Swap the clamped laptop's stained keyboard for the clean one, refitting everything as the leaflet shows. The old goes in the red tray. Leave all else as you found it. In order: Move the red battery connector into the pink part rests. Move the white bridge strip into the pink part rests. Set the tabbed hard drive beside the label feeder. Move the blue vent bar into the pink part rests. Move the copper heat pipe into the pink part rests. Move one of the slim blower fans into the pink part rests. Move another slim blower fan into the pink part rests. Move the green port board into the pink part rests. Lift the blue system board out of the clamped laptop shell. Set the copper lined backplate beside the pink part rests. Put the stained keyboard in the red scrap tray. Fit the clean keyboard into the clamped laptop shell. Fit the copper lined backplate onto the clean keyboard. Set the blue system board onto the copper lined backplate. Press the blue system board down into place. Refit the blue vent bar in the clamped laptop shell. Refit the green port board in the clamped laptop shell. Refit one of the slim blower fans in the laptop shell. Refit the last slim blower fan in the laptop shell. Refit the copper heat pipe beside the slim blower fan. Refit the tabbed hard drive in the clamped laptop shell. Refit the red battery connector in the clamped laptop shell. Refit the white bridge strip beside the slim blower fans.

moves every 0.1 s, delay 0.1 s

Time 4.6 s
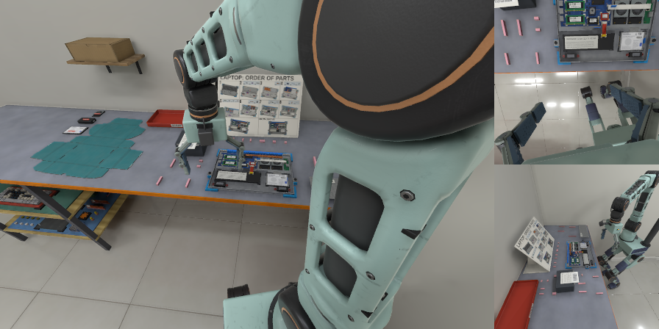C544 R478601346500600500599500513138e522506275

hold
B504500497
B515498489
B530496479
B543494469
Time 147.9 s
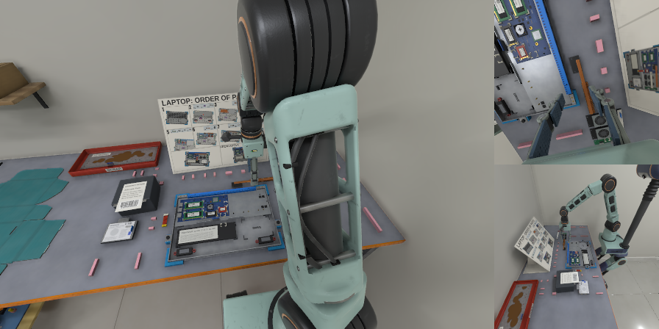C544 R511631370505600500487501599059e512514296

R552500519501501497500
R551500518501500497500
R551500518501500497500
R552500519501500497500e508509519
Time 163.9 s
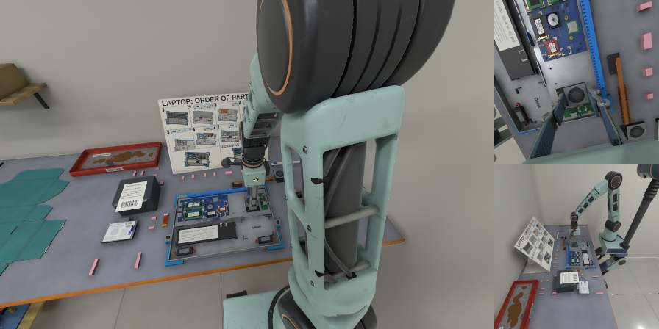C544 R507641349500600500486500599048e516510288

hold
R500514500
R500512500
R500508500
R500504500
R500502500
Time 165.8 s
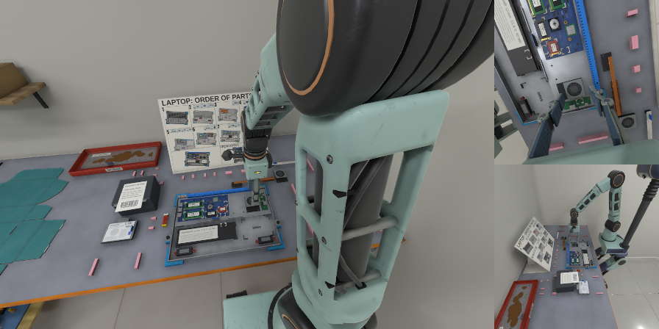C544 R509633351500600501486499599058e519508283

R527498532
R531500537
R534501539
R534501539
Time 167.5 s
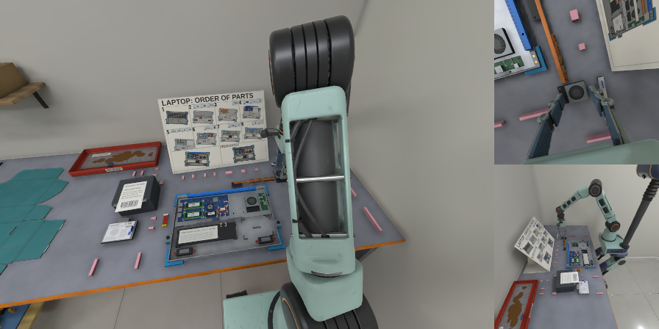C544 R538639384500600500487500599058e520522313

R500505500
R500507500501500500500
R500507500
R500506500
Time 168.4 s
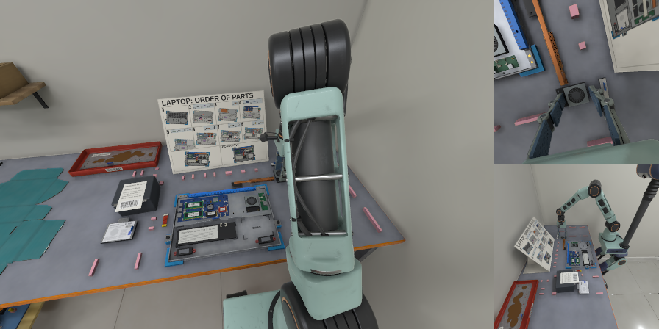C544 R538643384500600501487499599058e520523314

hold
hold
hold
hold
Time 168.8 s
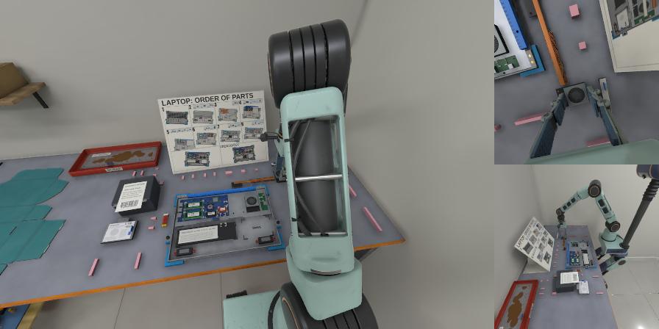C544 R538643384500600500487500599048e520523314

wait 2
R500498500
R500495500
R500487500
R499480499
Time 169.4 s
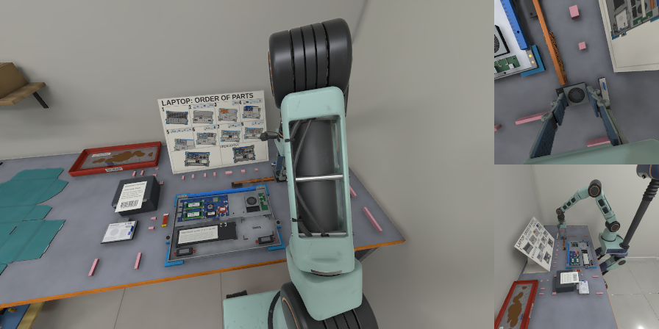C544 R538642384500600501487499599048e521522313

R497478497
R493480494
R485487487e493491484
R476494479
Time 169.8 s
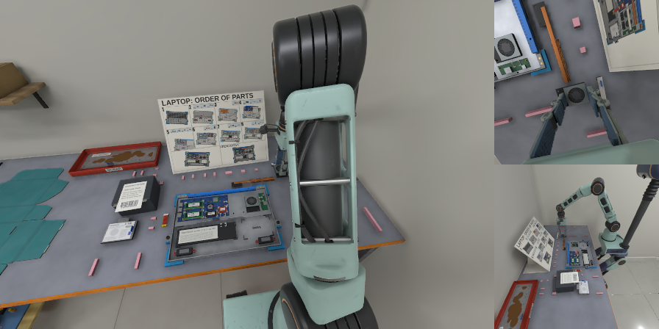C544 R537633383500600501487499599048e521519308

R468498473
R464499469
R462500467
R462500467
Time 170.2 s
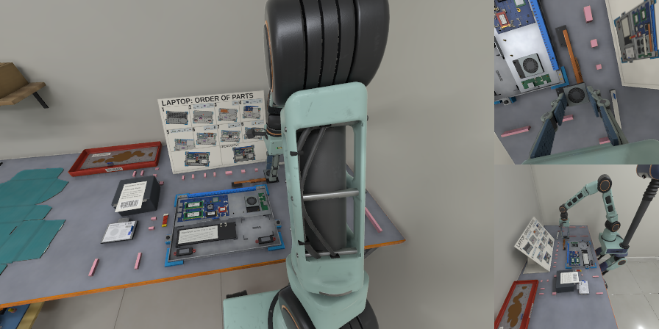C544 R522631370500600501487499599048e517512295

R462500467499500500500
R462500467
R462500467
R465501470
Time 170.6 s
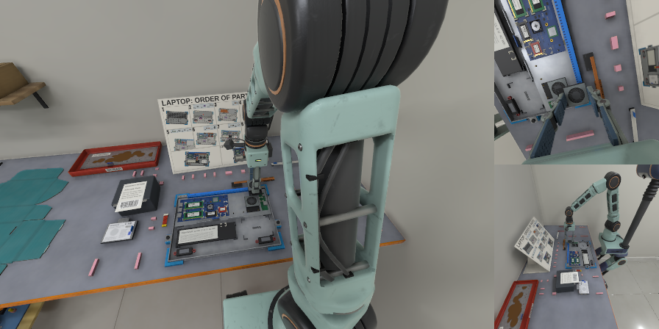C544 R505632356501600501487499599048e516509285

R473505476
R481509483
R490512491
R496512497
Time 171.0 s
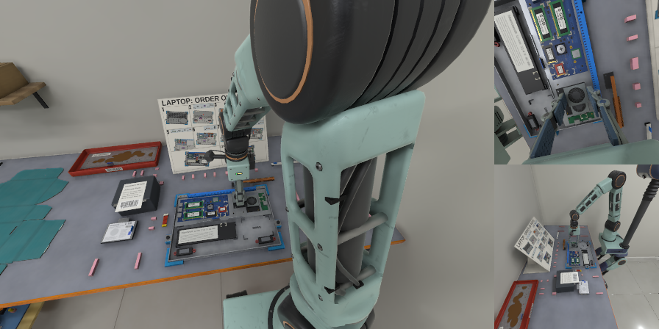C544 R494634347501600501487499599048e515509283

R499508500
R500504500
hold
R500501500
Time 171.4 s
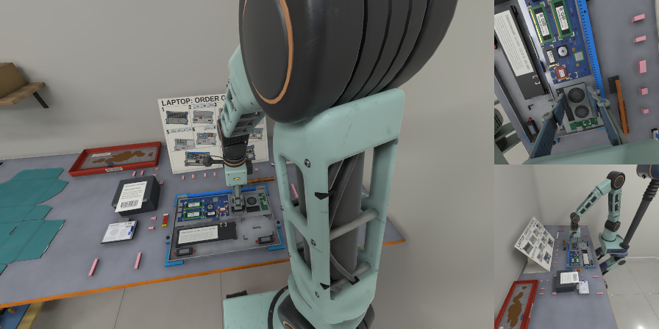C544 R494637347500600500487500599048e514509284

hold
hold
hold
R500501500
R500502500
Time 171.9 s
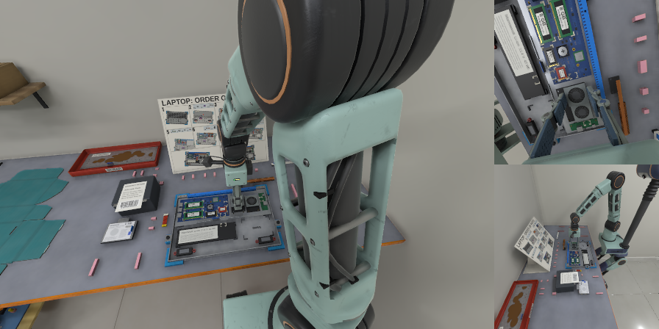C544 R494638347500600500487500599048e513509284

R500505500
R500508500
R500509500
R501510500
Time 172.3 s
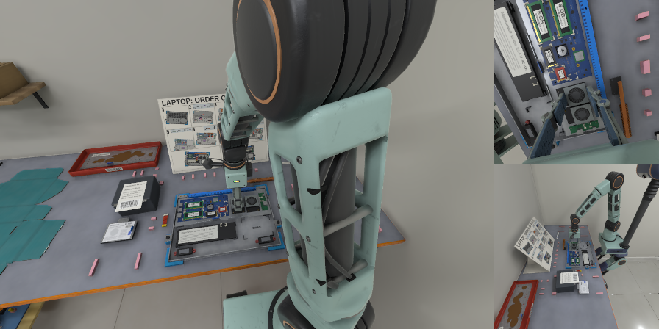C544 R494640347500600500487500599048e513510285

R501511500
R500514500e490505506
R500516500
R500517500
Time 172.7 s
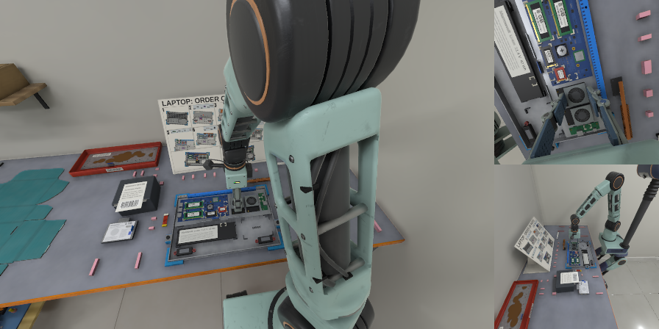C544 R493641348500600501487499599048e511510287

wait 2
R501515500
R500513500
R500508500
R501504500
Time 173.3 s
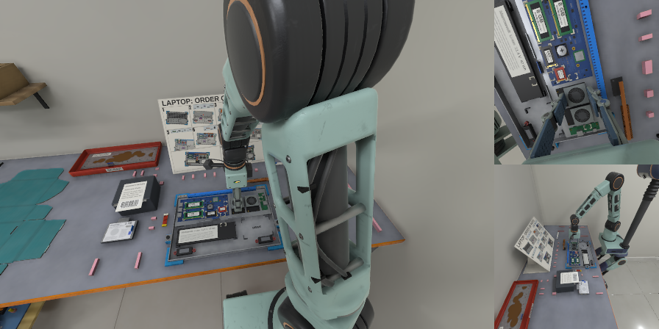C544 R494641347500600500487500599048e511510287

R501502500
R500501500501500499510
hold
hold
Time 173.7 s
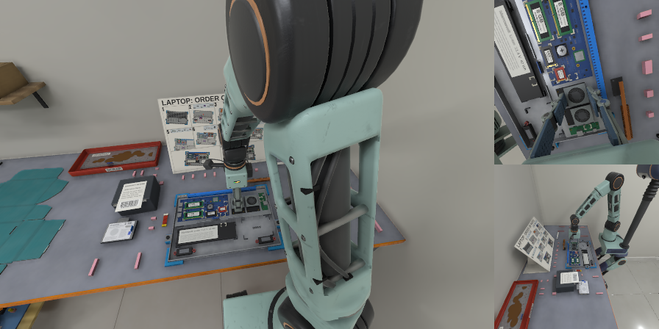C544 R494641347501600500487500599053e511510286

R501501499500500500500
hold
hold
hold
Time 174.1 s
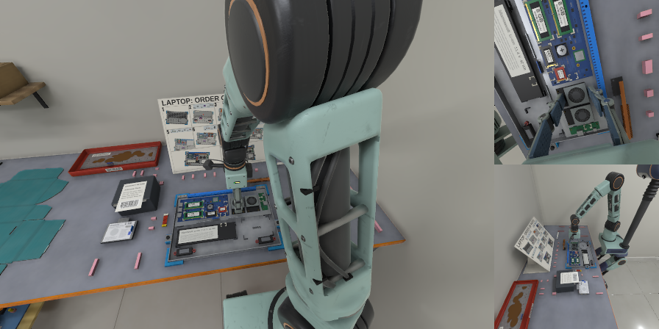C544 R494641347500600500487500599058e511510286

R500498500
R500494501500500500461
R500486501
R500482503
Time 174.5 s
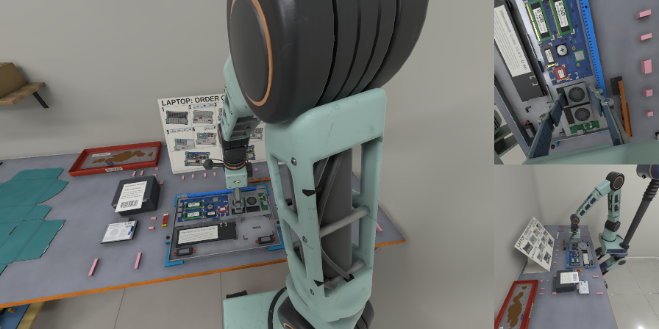C544 R494639347501600500487500599051e513509284

R502484511
R506490521
R510496533
R512500543
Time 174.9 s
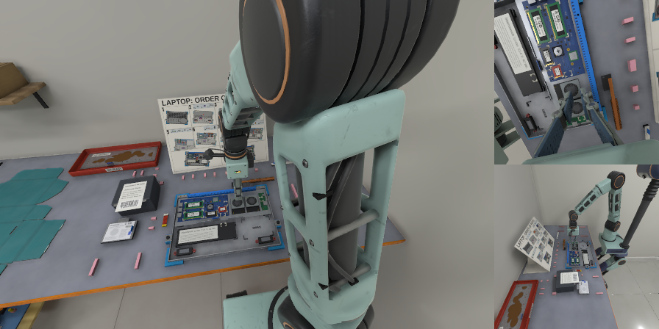C544 R496633353501600500487500599019e513510287

R512501546
R511502541
R508505528
R504510516
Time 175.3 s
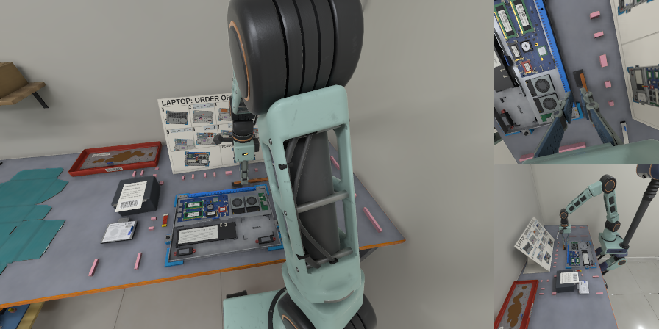C544 R500633369501600500487501599019e510515297

R501512506
R500513502
R500510500
R500505500
